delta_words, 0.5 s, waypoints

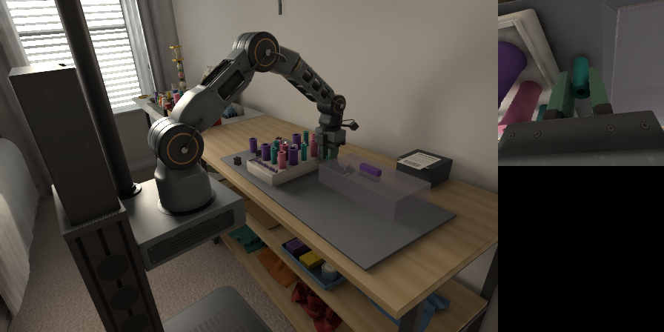R 251 442 958, 0 100 -1, 53 -1 -85, 22. Base. Camera 510, -4 43 90, 100 8 0

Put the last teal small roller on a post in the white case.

R left 16 up 95 away 22 tipaway 1 ccw 1 close 6 B500500500
